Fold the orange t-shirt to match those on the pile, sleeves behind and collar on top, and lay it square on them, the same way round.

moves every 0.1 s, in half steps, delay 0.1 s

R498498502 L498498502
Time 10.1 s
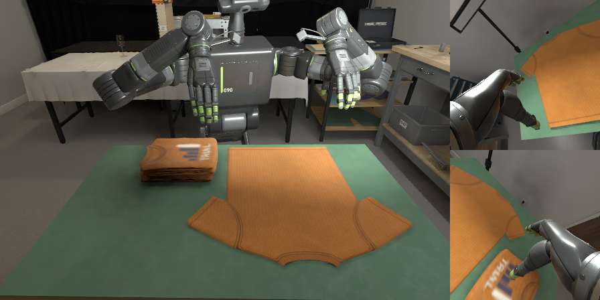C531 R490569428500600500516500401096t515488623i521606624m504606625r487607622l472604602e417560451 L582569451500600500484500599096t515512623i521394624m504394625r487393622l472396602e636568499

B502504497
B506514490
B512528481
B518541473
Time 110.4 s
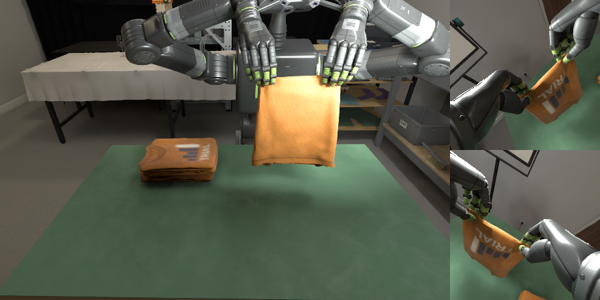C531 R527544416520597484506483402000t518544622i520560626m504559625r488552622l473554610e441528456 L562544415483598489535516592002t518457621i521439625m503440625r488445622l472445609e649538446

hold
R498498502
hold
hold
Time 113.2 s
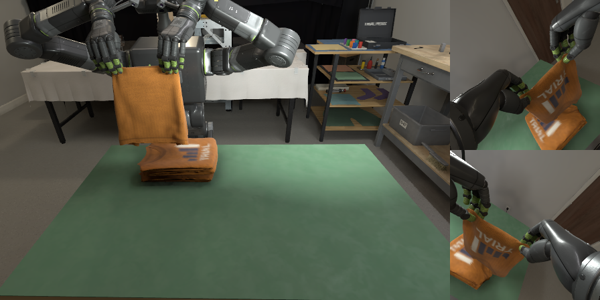C531 R421544449521597485509483402000t518544622i520560626m504559625r488552622l473554610e338528487 L457544449484598488532516593002t518457621i521439625m503440625r488445622l472445609e546538482

B484444502
B485448502
B486453502
B488459501
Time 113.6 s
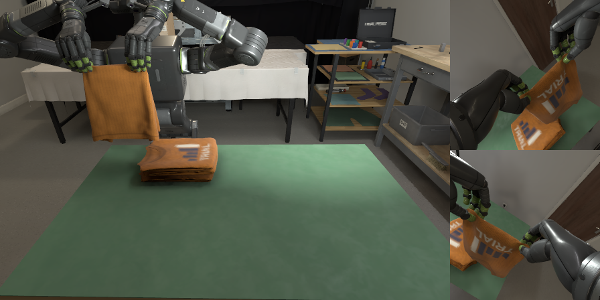C531 R398544456521597485509483402000t518544622i520560626m504559625r488552622l473554610e314529493 L433544456484598488532516593002t518457621i521439625m503440625r488445622l472445609e522538490

B490465501
B492471501
B493477501
B495484501
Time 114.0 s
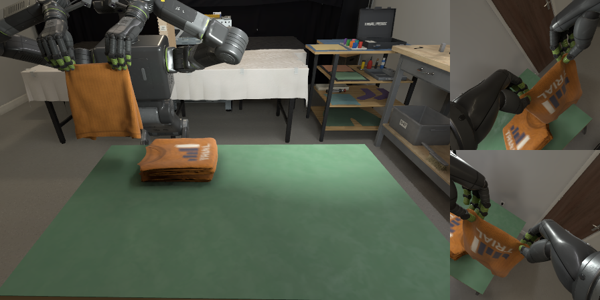C531 R384544460521597485510482402000t518544622i520560626m504559625r488552622l473554610e298528497 L419544460484598488532516593002t518457621i521439625m503440625r488445622l472445609e506538495

B497491500
B499496501
B501496505
B502492512
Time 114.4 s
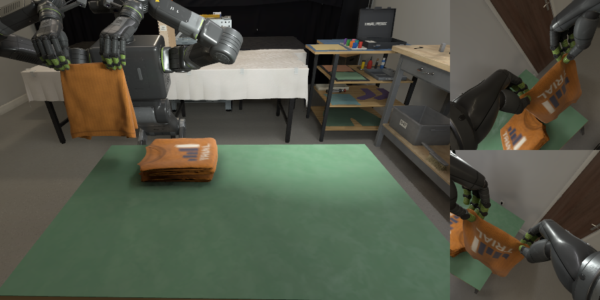C531 R381544461521597485510482402000t518544622i520560626m504559625r488552622l473554610e294528498 L416544462484598488531516594002t518457621i521439625m503440625r488445622l472445609e502538496

B503487519
B504481526
B505476533
B506471540
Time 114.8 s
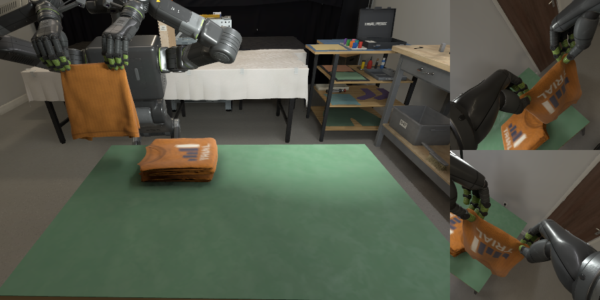C531 R382544459522597486516483403000t518544622i520560626m504559625r488552622l473554610e292529492 L417544462484598487525516595002t518457621i521439625m503440625r488445622l472445609e500538500

B508468546
B509464552
B510459558
B511456562
